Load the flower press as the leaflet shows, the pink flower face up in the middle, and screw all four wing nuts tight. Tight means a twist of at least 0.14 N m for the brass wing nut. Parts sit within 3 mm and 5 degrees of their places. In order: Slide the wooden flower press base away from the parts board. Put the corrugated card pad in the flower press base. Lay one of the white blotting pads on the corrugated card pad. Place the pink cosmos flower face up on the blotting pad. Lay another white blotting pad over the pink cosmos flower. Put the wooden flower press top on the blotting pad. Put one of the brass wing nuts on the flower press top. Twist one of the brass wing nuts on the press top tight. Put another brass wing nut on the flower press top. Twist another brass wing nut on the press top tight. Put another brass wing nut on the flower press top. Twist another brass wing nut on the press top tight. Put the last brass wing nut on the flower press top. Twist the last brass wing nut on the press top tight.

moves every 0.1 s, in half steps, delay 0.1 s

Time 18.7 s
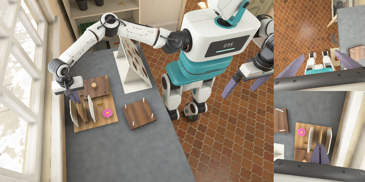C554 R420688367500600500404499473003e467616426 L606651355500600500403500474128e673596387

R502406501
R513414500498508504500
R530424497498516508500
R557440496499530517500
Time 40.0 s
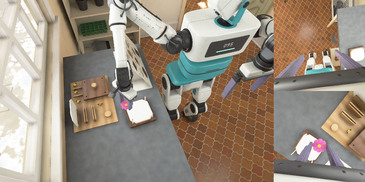C554 R485707373499600500424499566057e481589427 L606651355500600500403500474128e673596387

R567522503501468498500e488510470
R523508502499490497500
hold
hold
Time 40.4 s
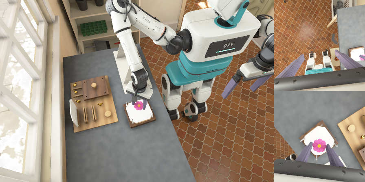C554 R501711374499600500410499544057e480590422 L606651355500600500403500474128e673596387

R499522497500500500490
R501544498500500500490
R500550500501502498490
R500544500
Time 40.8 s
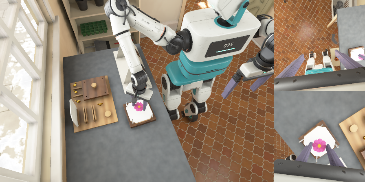C554 R501716373500600500410500544057e478592418 L606651355500600500403500474128e673596387

R502534501
R500526500499500502500
R498520499
R500516500500500500514
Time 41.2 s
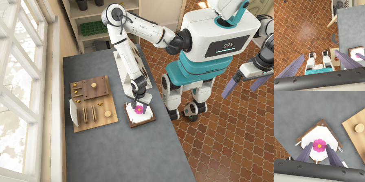C554 R501724373500600500411500545056e475598412 L606651355500600500403500474128e673596387

R500508500
hold
hold
hold
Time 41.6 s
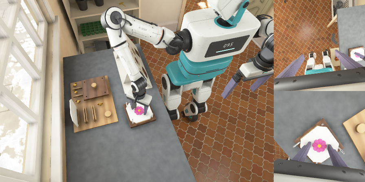C554 R501726373500600500411500545070e474599411 L606651355500600500403500474128e673596387

hold
R498464499
R494430499499504502496
R477420498499518502500
R453430496500536500488
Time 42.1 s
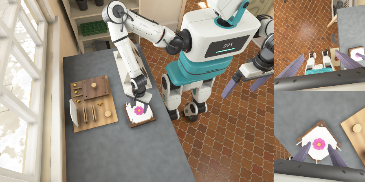C554 R500719373500600500411500546070e477593416 L606651355500600500403500474128e673596387

R425440491501556498500
R403448490501572498492
R392454489500580500500
R391458488500582500492
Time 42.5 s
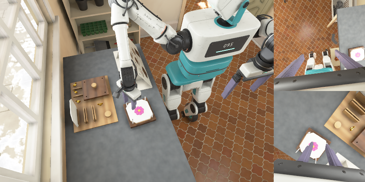C554 R485705372500600500436500577050e483587428 L606651355500600500403500474128e673596387

R388464489500582500500
R386470488502584501494e492506483
R386476488501584503500
R386478488501584503495
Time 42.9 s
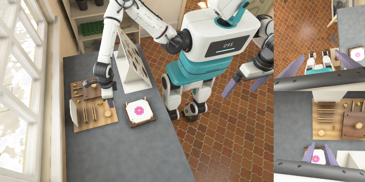C554 R460696369501600500494500600036e482587427 L606651355500600500403500474128e673596387

R385480490501584503500
R384484488499584502500
R384492488499584502500
R386498488501584503500
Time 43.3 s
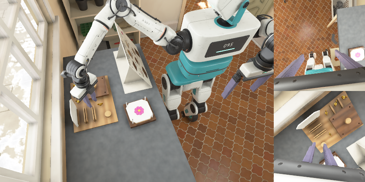C554 R435692367501600500556500583031e479591418 L606651355500600500403500474128e673596387

R396502491501576503500
R406504489499568502500
R426504492499554502500
R462504496501526503500
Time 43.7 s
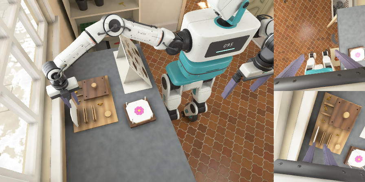C554 R413692364501600500592499538031e472605405 L606651355500600500403500474128e673596387

hold
hold
R499498502499500502500
hold
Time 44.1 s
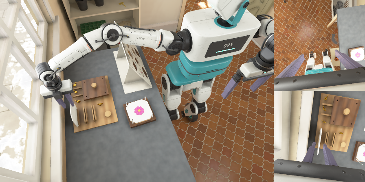C554 R408693364500600500596500527031e470610402 L606651355500600500403500474128e673596387

hold
R501516498
R503530499
R502538501
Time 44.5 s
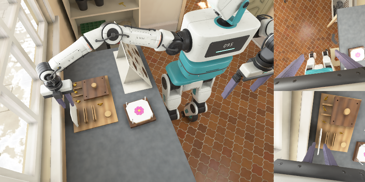C554 R408694364500600500596500527031e470610403 L606651355500600500403500474128e673596387

R499536502
R502536501
R501534498
R500522500
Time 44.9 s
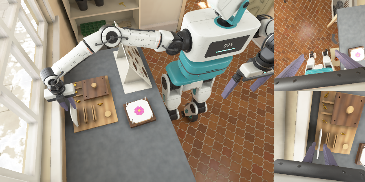C554 R408702364500600500596500527031e469613402 L606651355500600500403500474128e673596387

hold
hold
R500498500500500500469
hold
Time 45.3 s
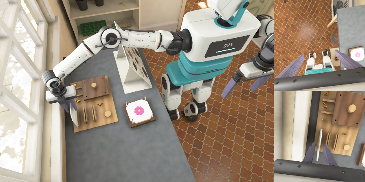C554 R408705364500600500596500527031e469614402 L606651355500600500403500474128e673596387

hold
hold
hold
hold
